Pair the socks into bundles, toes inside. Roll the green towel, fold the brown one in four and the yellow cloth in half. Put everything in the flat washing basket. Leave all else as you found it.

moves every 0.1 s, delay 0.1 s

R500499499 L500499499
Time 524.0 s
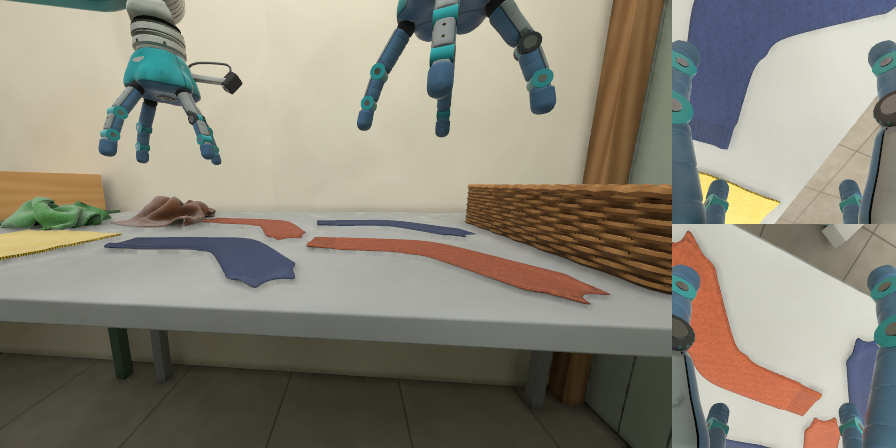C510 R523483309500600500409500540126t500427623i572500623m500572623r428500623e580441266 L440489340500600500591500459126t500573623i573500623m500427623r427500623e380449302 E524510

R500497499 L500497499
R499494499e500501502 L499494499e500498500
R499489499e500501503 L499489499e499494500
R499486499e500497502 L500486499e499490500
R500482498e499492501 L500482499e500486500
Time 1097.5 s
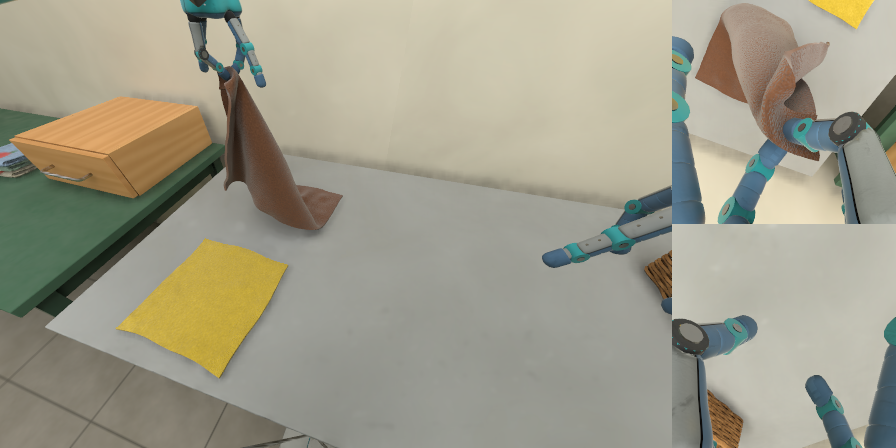C546 R574549284500600500508500600051t500468623i593500611m500532623r407500611e627500234 L453529371500600500443499418000t500509620i576500622m500495618r424500622e415496313 E517546

hold
hold
L505486498501498500500e499490504
L510473497501497500500e498479507
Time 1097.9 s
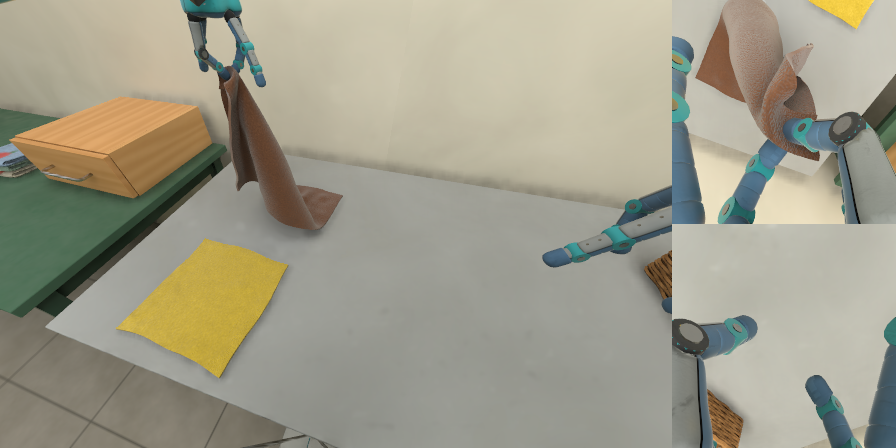C546 R574549284500600500508500600051t500468623i593500611m500532623r407500611e627500234 L453528371500600500443499418000t500509620i576500622m500495618r424500622e415496313 E517546

L513467496500496500500e499473508
L514469495500496499500e501475508
L515471495500496499500e502475507
L517472495500496500500e505473507
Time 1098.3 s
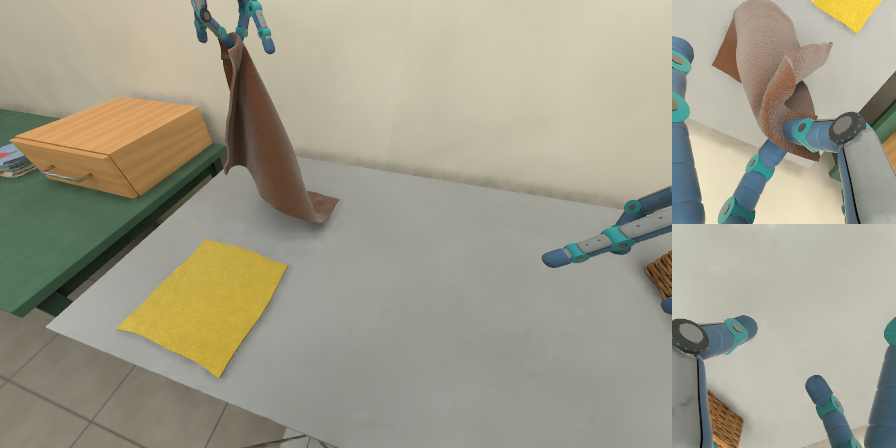C546 R574549284500600500508500600051t500468623i593500611m500532623r407500611e627500234 L459516369500600500448500415000t500509620i576500622m500495618r424500622e414486317 E517546

L518472495500496500500e506472506
L518474494500496500500e506475504
L519475493500496499500e507474504
L520477493500496499500e508474503
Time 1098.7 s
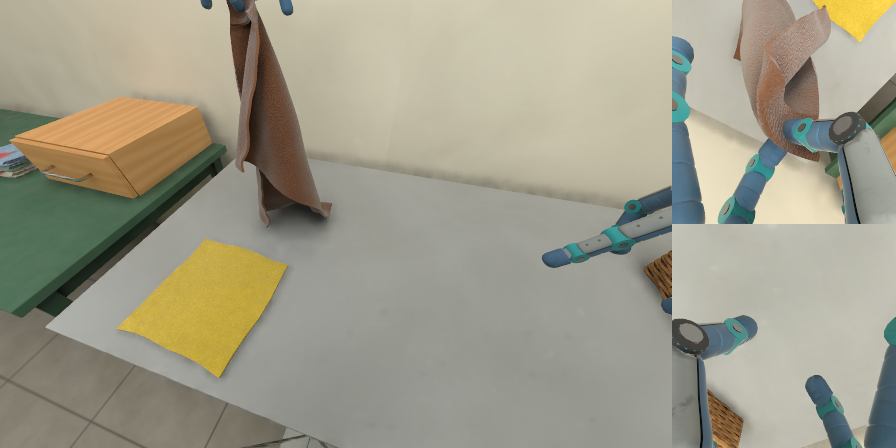C546 R574549284500600500508500600051t500468623i593500611m500532623r407500611e627500234 L467505367500600500453500412000t500509620i576500622m500495618r424500622e417475319 E517546

L520478493501496500500e510474503
L522479491501496500500e511474501
L523479489500495499500e512476501
L523480487500495499500e512476500
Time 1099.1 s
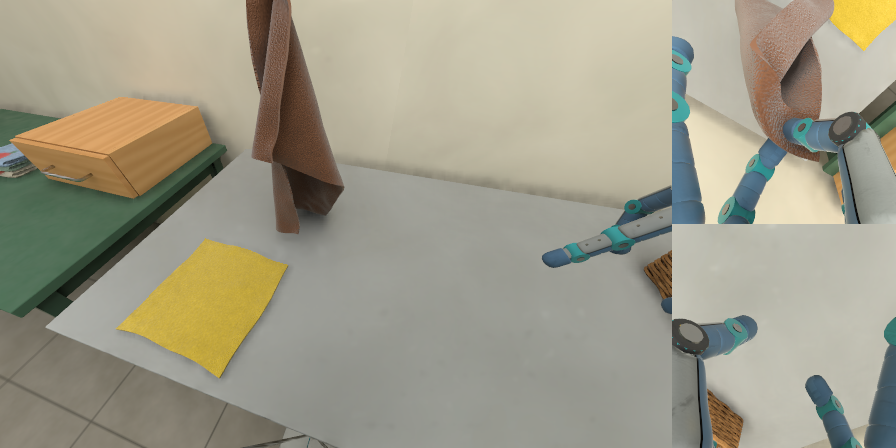C546 R574549284500600500508500600051t500468623i593500611m500532623r407500611e627500234 L478495363500600500459500409000t500509620i576500622m500495618r424500622e422461320 E517546

L524480484500495500500e513478499
L526481482500496500500e514479498
L527483480500496500500e516481498
L528483478500495500500e518486498
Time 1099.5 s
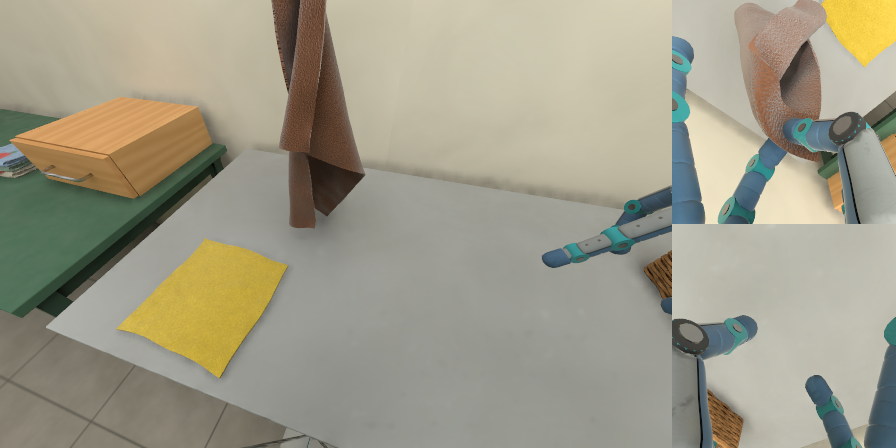C546 R574549284500600500508500600051t500468623i593500611m500532623r407500611e627500234 L489488356500600500466500406000t500509620i576500622m500495618r424500622e429452320 E517546

L528483477500495499500e520490499
L529485476500496499500e519487497
L530486475500496500500e520483495
L529488476500496500500e521486495
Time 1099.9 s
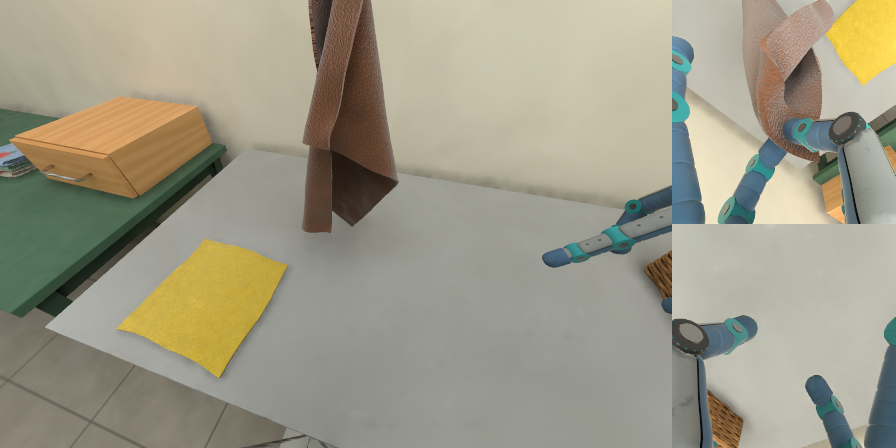C546 R574549284500600500508500600051t500468623i593500611m500532623r407500611e627500234 L502482346500600500472500404000t500509620i576500622m500495618r424500622e437446318 E517546

L519492484500497500500
hold
hold
hold
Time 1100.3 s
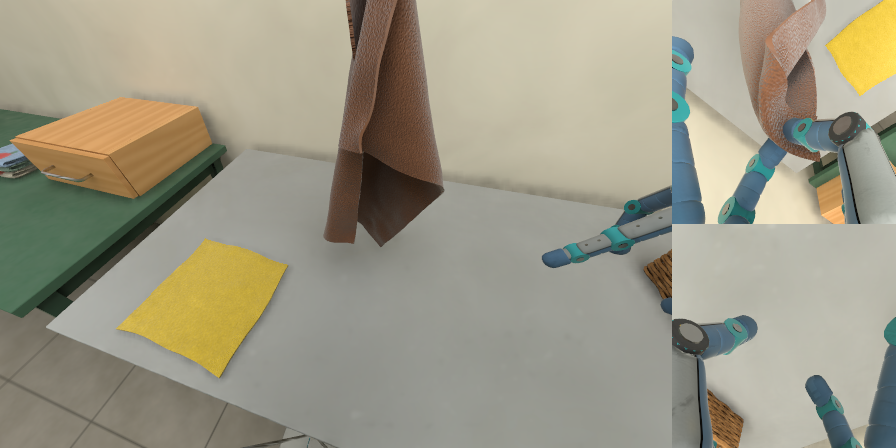C546 R574549284500600500508500600051t500468623i593500611m500532623r407500611e627500234 L507481342500600500475500403000t500509620i576500622m500495618r424500622e441444317 E517546

hold
hold
hold
E496493
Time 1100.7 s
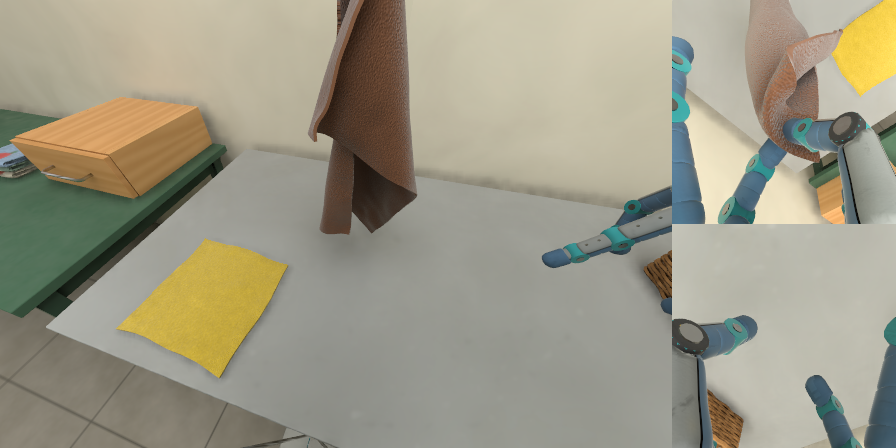C546 R574549284500600500508500600051t500468623i593500611m500532623r407500611e627500234 L507481343500600500475500403000t500509620i576500622m500495618r424500622e441444318 E517546

E483471
E465442
E452419
E450416
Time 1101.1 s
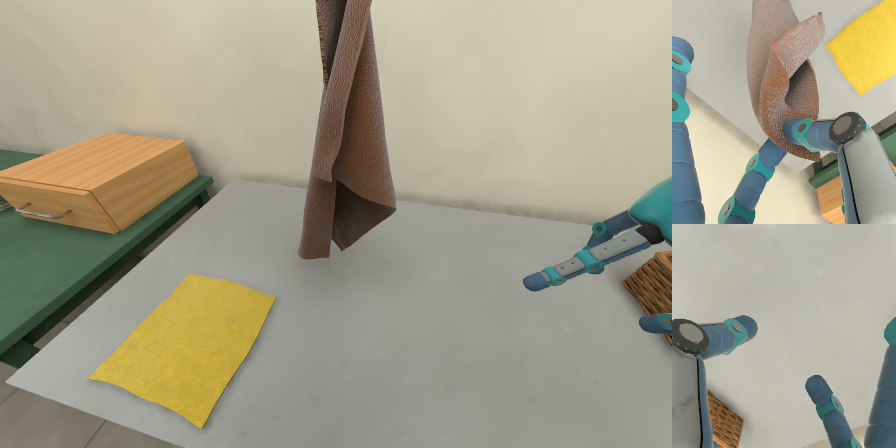C538 R569552289500600500499500600051t500468623i593500611m500532623r407500611e626503243 L497484341500600500483500401000t500509620i576500622m500495618r424500622e434447311 E512537

E462436
hold
hold
hold
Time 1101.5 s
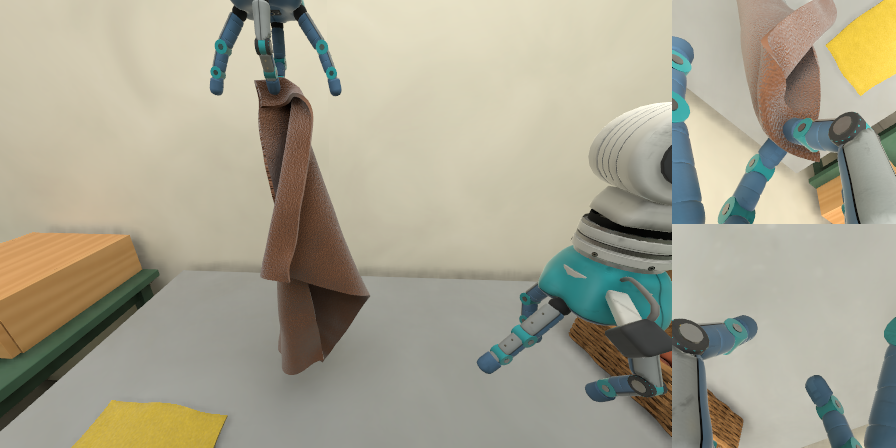C523 R559558297500600500484500599051t500468623i593500611m500532623r407500611e622508261 L480489338500600500499500400000t500509620i576500622m500495618r424500622e422452298 E503522

hold
hold
hold
hold
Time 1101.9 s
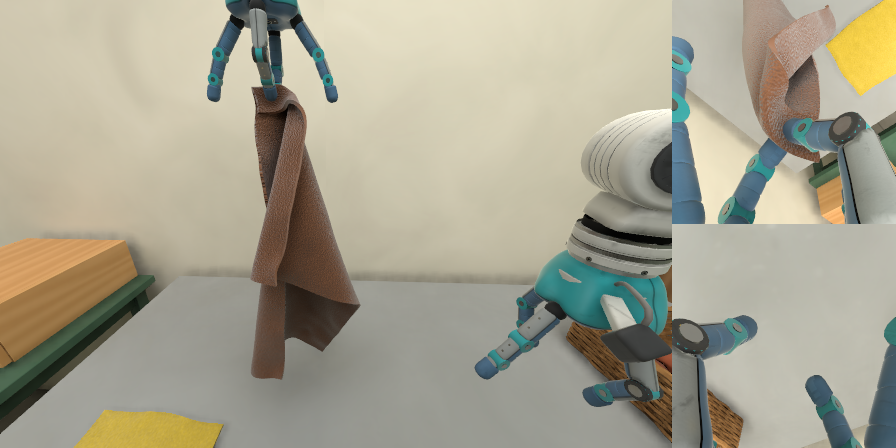C522 R559558297500600500483500599051t500468623i593500611m500532623r407500611e622508262 L479489338500600500499500400000t500509620i576500622m500495618r424500622e421453298 E503522

hold
hold
hold
hold
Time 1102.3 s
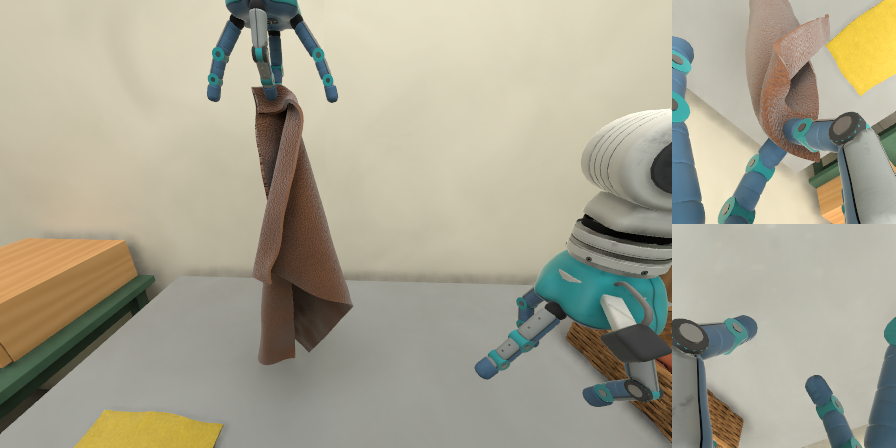C522 R559558297500600500483500599051t500468623i593500611m500532623r407500611e622508262 L479489338500600500499500400000t500509620i576500622m500495618r424500622e421453298 E503522

hold
hold
hold
hold
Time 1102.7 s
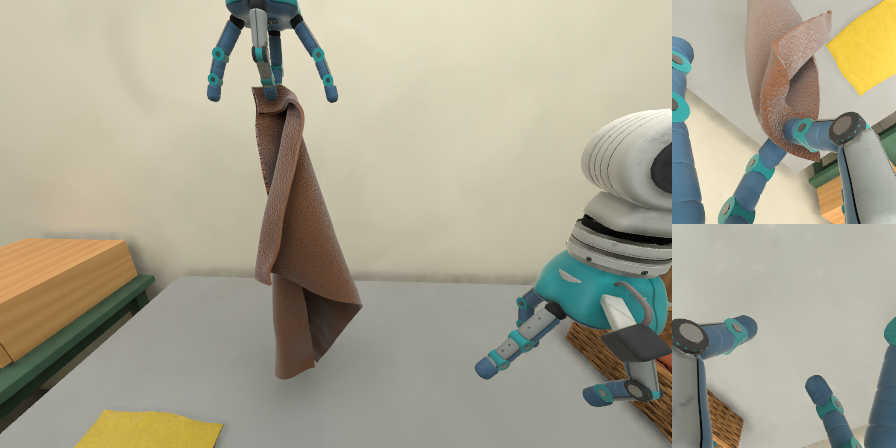C522 R559558297500600500483500599051t500468623i593500611m500532623r407500611e622508262 L479489338500600500499500400000t500509620i576500622m500495618r424500622e421453298 E503522

hold
hold
hold
hold
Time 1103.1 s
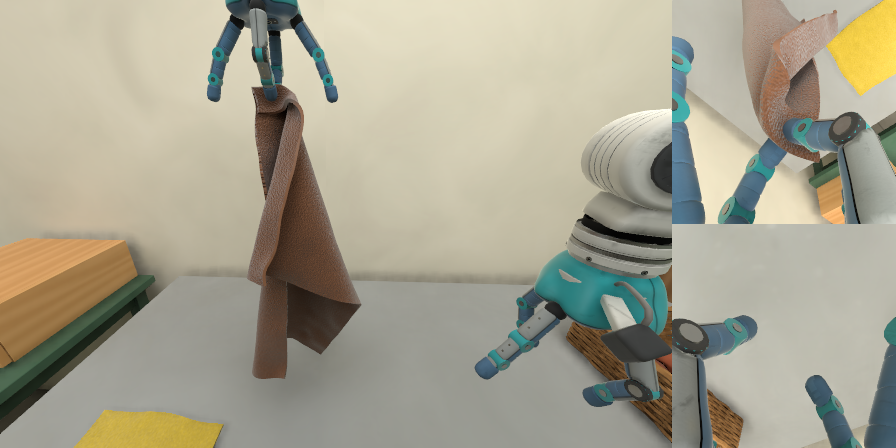C522 R559558297500600500483500599051t500468623i593500611m500532623r407500611e622508262 L479489338500600500499500400000t500509620i576500622m500495618r424500622e421453298 E503522

hold
hold
hold
hold
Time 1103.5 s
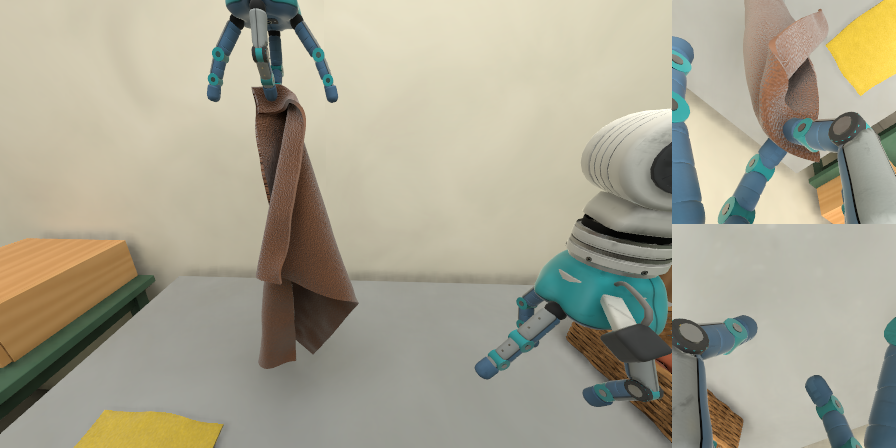C522 R559558297500600500483500599051t500468623i593500611m500532623r407500611e622508262 L479489338500600500499500400000t500509620i576500622m500495618r424500622e421453298 E503522

hold
hold
hold
hold
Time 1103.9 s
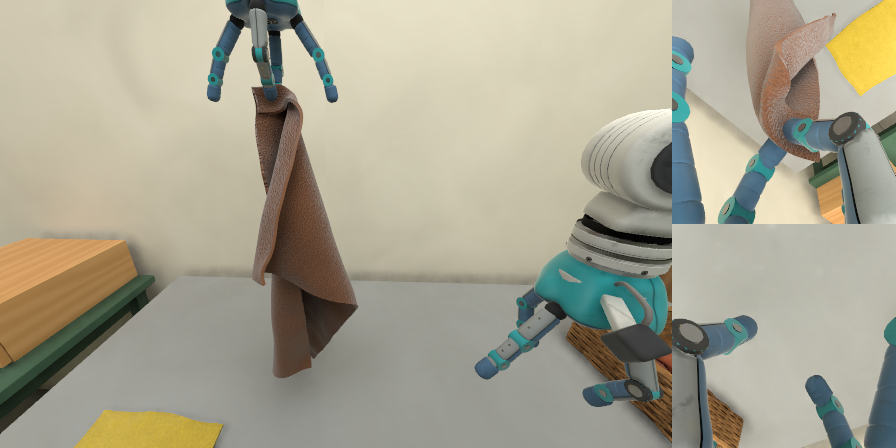C522 R559558297500600500483500599051t500468623i593500611m500532623r407500611e622508262 L479489338500600500499500400000t500509620i576500622m500495618r424500622e421453298 E503522

hold
hold
hold
hold
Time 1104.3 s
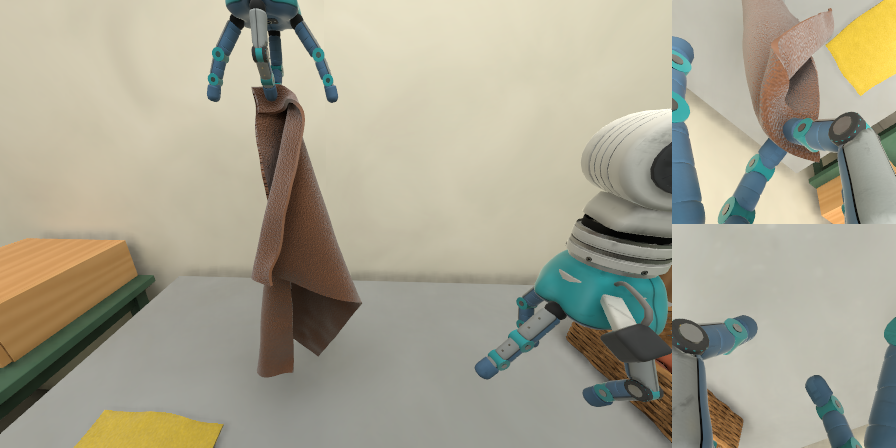C522 R559558297500600500483500599051t500468623i593500611m500532623r407500611e622508262 L479489338500600500499500400000t500509620i576500622m500495618r424500622e421453298 E503522

hold
hold
hold
hold
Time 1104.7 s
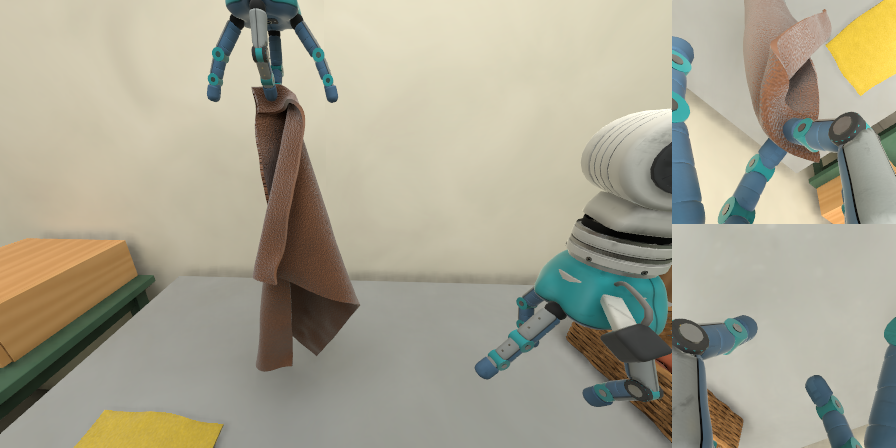C522 R559558297500600500483500599051t500468623i593500611m500532623r407500611e622508262 L479489338500600500499500400000t500509620i576500622m500495618r424500622e421453298 E503522

hold
hold
hold
hold
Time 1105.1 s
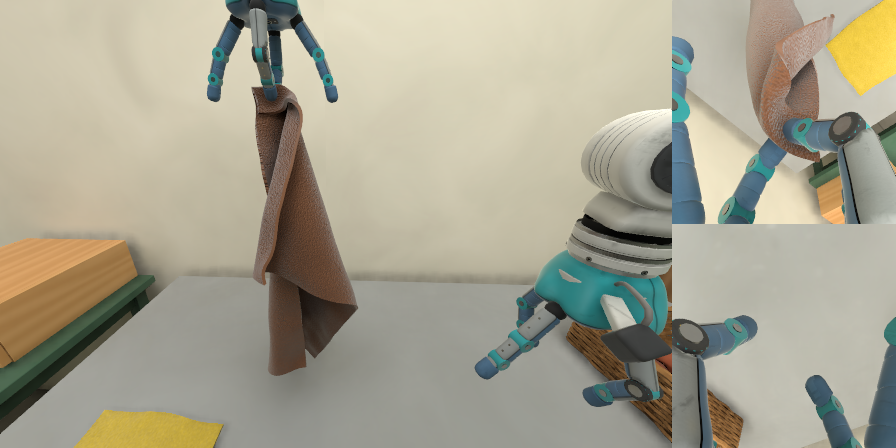C522 R559558297500600500483500599051t500468623i593500611m500532623r407500611e622508262 L479489338500600500499500400000t500509620i576500622m500495618r424500622e421453298 E503522

hold
hold
hold
hold
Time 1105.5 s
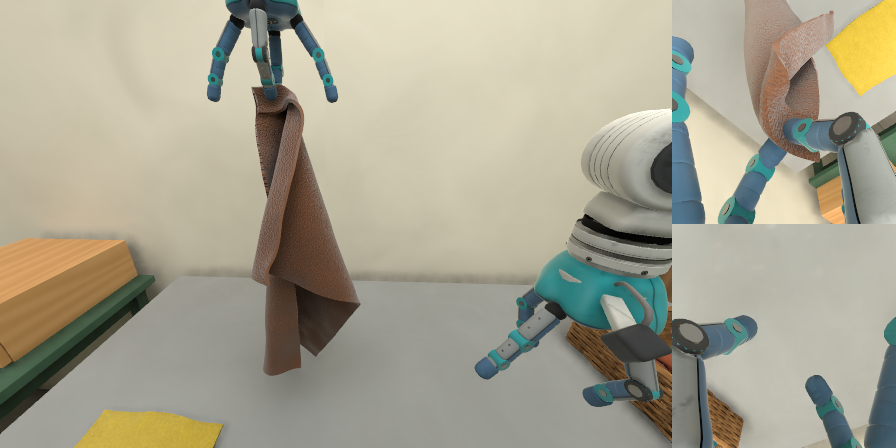C522 R559558297500600500483500599051t500468623i593500611m500532623r407500611e622508262 L479489338500600500499500400000t500509620i576500622m500495618r424500622e421453298 E503522

hold
hold
hold
hold
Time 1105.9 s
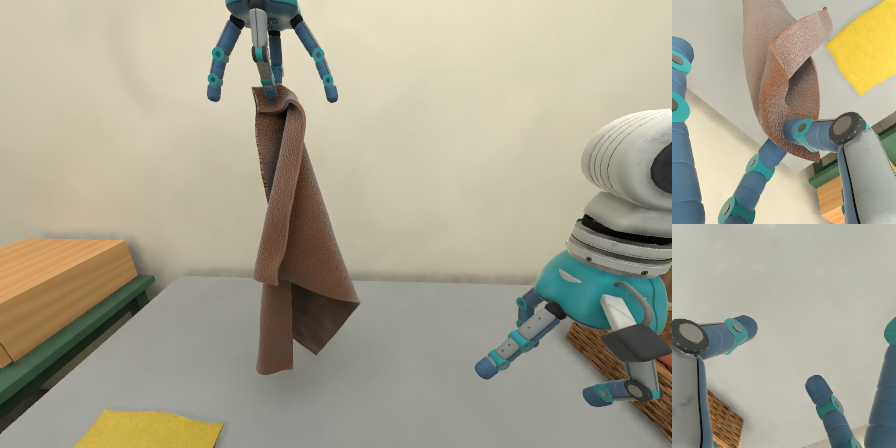C522 R559558297500600500483500599051t500468623i593500611m500532623r407500611e622508262 L479489338500600500499500400000t500509620i576500622m500495618r424500622e421453298 E503522

hold
hold
hold
hold
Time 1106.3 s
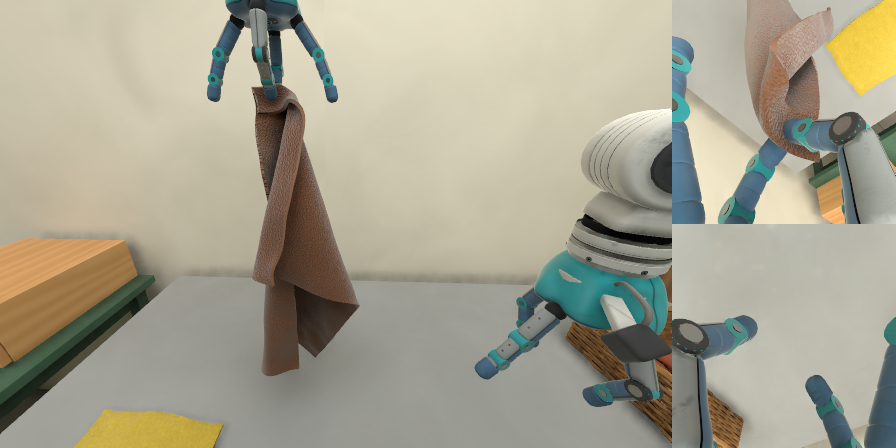C522 R559558297500600500483500599051t500468623i593500611m500532623r407500611e622508262 L479489338500600500499500400000t500509620i576500622m500495618r424500622e421453298 E503522

hold
hold
hold
hold
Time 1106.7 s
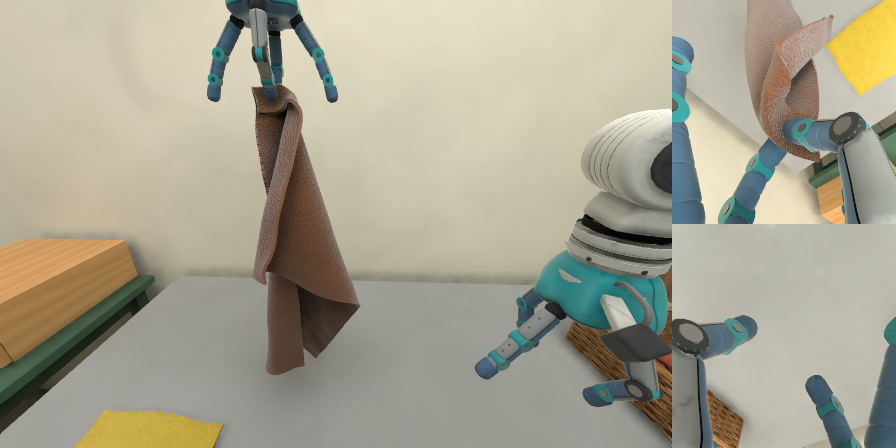C522 R559558297500600500483500599051t500468623i593500611m500532623r407500611e622508262 L479489338500600500499500400000t500509620i576500622m500495618r424500622e421453298 E503522

hold
hold
hold
hold
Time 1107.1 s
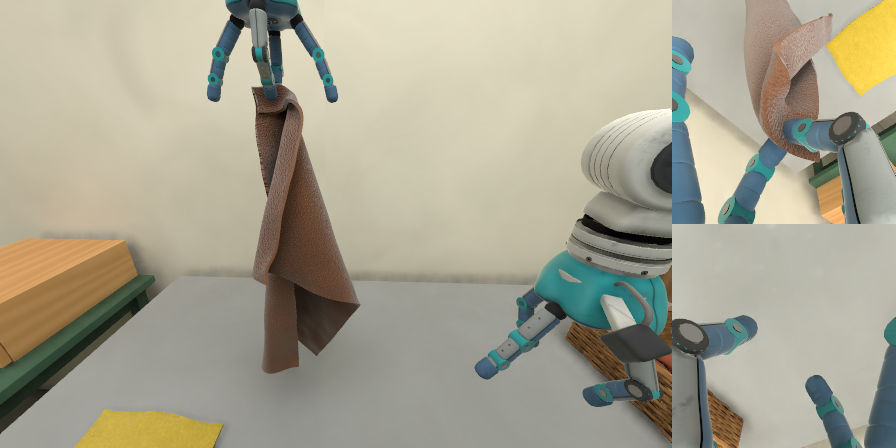C522 R559558297500600500483500599051t500468623i593500611m500532623r407500611e622508262 L479489338500600500499500400000t500509620i576500622m500495618r424500622e421453298 E503522

hold
hold
hold
hold
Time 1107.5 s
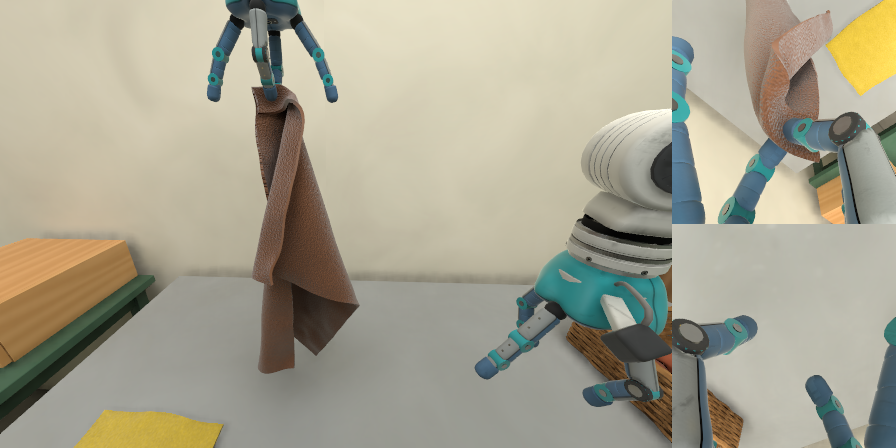C522 R559558297500600500483500599051t500468623i593500611m500532623r407500611e622508262 L479489338500600500499500400000t500509620i576500622m500495618r424500622e421453298 E503522

hold
hold
hold
hold
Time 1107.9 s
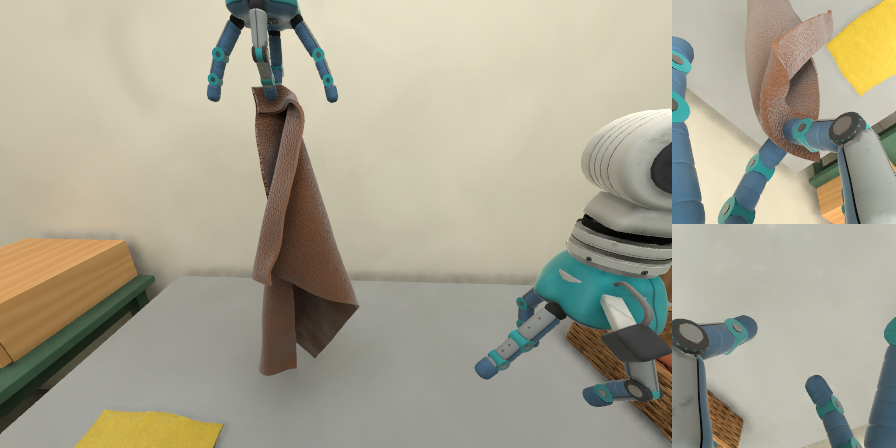C522 R559558297500600500483500599051t500468623i593500611m500532623r407500611e622508262 L479489338500600500499500400000t500509620i576500622m500495618r424500622e421453298 E503522

hold
hold
hold
hold
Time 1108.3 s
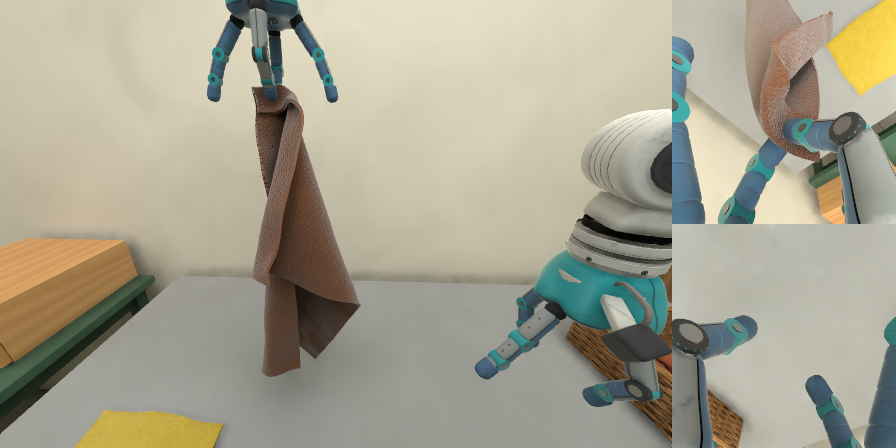C522 R559558297500600500483500599051t500468623i593500611m500532623r407500611e622508262 L479489338500600500499500400000t500509620i576500622m500495618r424500622e421453298 E503522

hold
hold
hold
hold
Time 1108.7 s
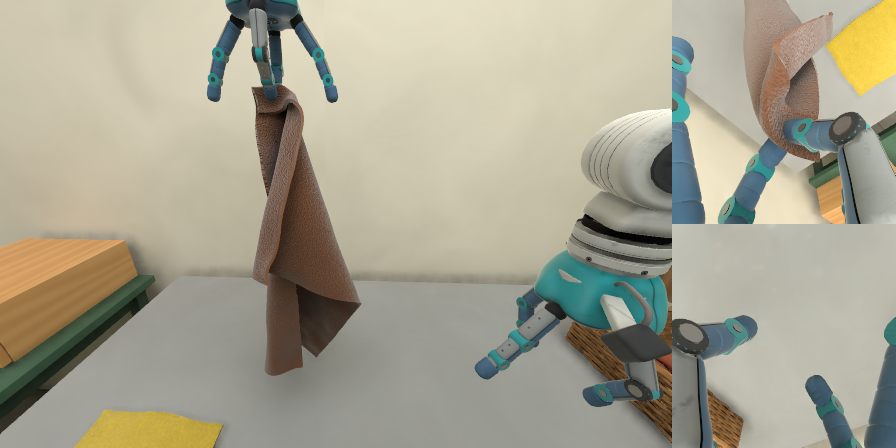C522 R559558297500600500483500599051t500468623i593500611m500532623r407500611e622508262 L479489338500600500499500400000t500509620i576500622m500495618r424500622e421453298 E503522

hold
hold
hold
hold
hold
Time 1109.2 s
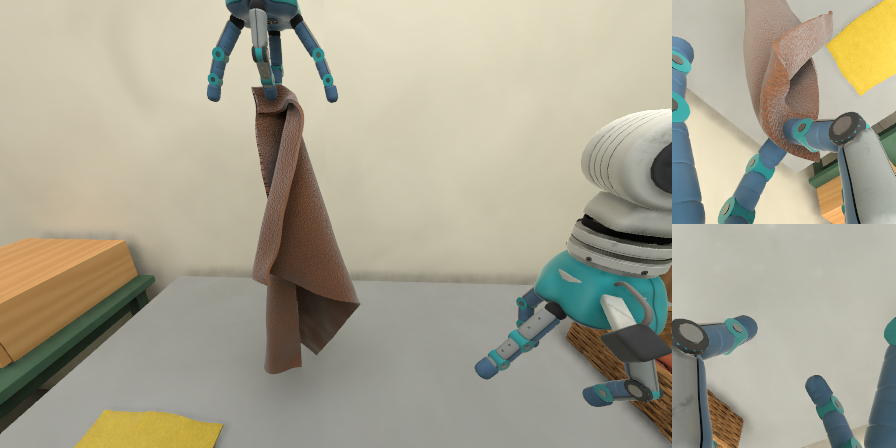C522 R559558297500600500483500599051t500468623i593500611m500532623r407500611e622508262 L479489338500600500499500400000t500509620i576500622m500495618r424500622e421453298 E503522

hold
hold
hold
hold
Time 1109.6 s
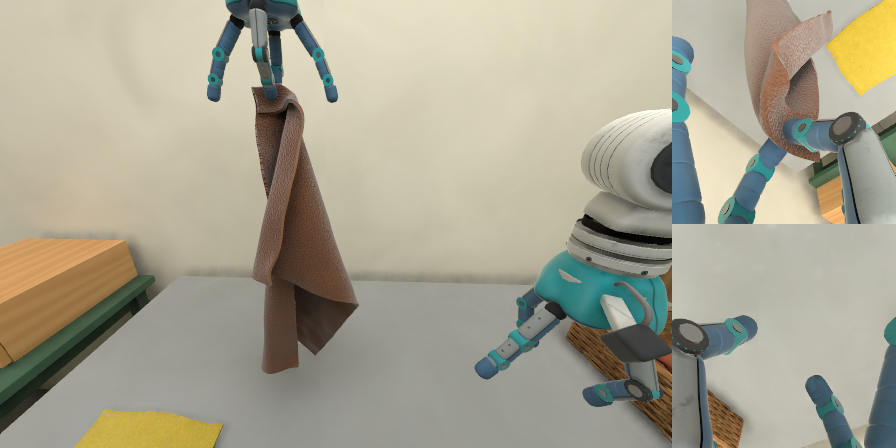C522 R559558297500600500483500599051t500468623i593500611m500532623r407500611e622508262 L479489338500600500499500400000t500509620i576500622m500495618r424500622e421453298 E503522

hold
hold
R490496501504504505500m500499500
R479495503508507511500
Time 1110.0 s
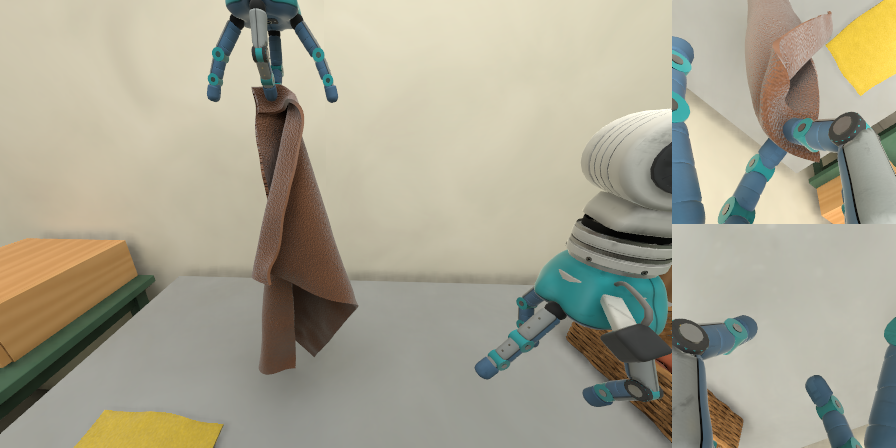C522 R557558298497600502485497599050t500468623i593500611m500531623r407500611e622509262 L479489338500600500499500400000t500509620i576500622m500495618r424500622e421453298 E503522

R475495503509507513500t500501500
R475495503509507513500m500499500
R475495503510507513500t500501500
R476496503510508512500m500499500
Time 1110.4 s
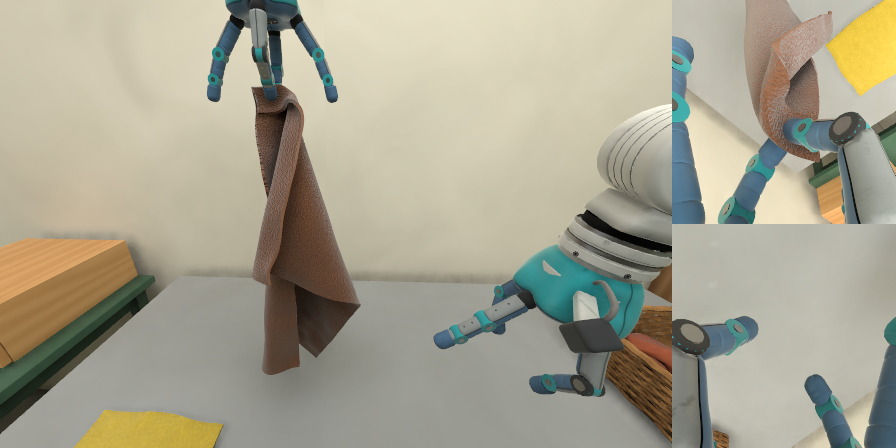C522 R547556300481597515497484599049t500469623i593500611m500531623r407500611e622513259 L479489338500600500499500400000t500509620i576500622m500495618r424500622e421453298 E503522

R477496503509508512500t500501500
R476495503509507513500m500499500
R476495503510507513500m500501500
R477496503510507513500m500499500
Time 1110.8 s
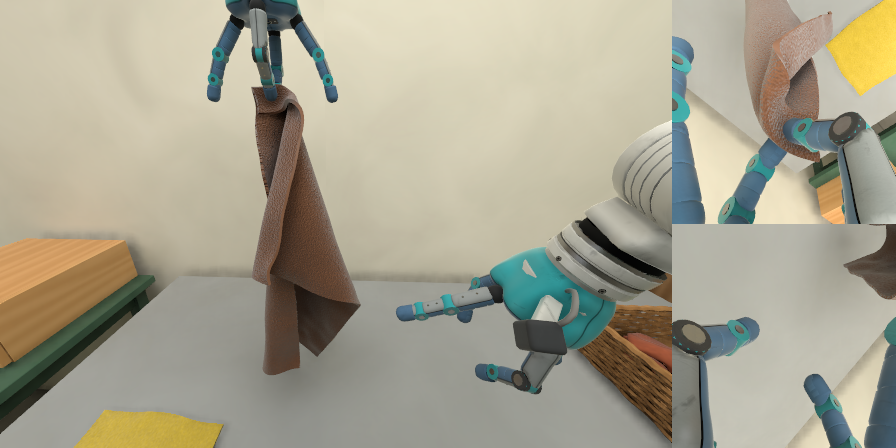C522 R535554302464587533514470594047t500470623i593500611m500530623r407500611e619522255 L479489338500600500499500400000t500509620i576500622m500495618r424500622e421453298 E503522

R477497503509507512500t500501500m500499500
R477497503509507513500
R477497503506506515500i502500498r498500498
R478497503503505516500i503500497m500499500r497500497
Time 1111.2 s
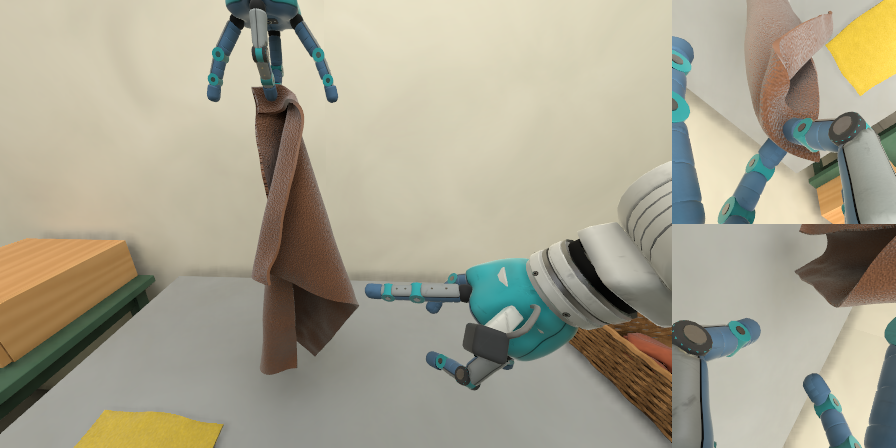C522 R525553304452574547530464588045t500470623i593500611m500529623r407500611e614531249 L479489338500600500499500400000t500509620i576500622m500495618r424500622e421453298 E503522

R478497504502504517500t500501500
R478497504502503518500r497500497
R478497503503503518500i502500498r498500498
R478498503503503517500i503500497m500499500r497500497
